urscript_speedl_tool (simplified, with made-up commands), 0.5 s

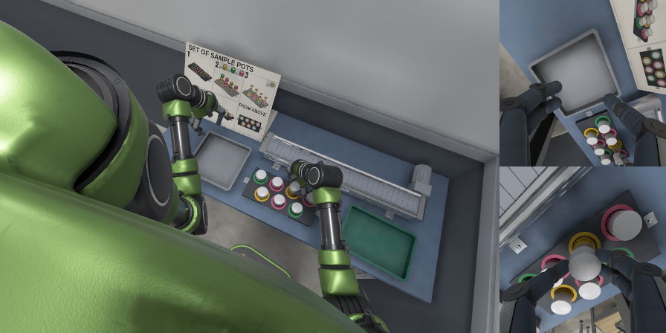R 173 845 317, 0 100 0, 53 0 -85, 31, tips 0 -23 144, 12 24 146, -12 25 146. L -146 726 503, 0 100 -1, 85 0 53, 53, tips 0 35 145, 12 -34 147, -12 -35 146. Base. Camera 928, 0 91 42, 100 0 0

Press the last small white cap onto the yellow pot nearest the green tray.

right: speedl(in_tool([0.001, 0.003, 0.048, -0.04, -0.01, 0.00]), a=5)
right: rq_move(223)
right: set_thumb([0.000, 0.000, 0.000])
right: set_index([0.000, 0.000, 0.000])
right: set_middle([0.000, 0.000, 0.000])
left: speedl(in_tool([0.000, 0.000, 0.000, 0.00, 0.00, 0.00]), a=5)
left: rq_move(147)
left: set_thumb([0.000, 0.000, 0.000])
left: set_index([0.000, 0.000, 0.000])
left: set_middle([0.000, 0.000, 0.000])
set_base([0.000, 0.000, 0.000])
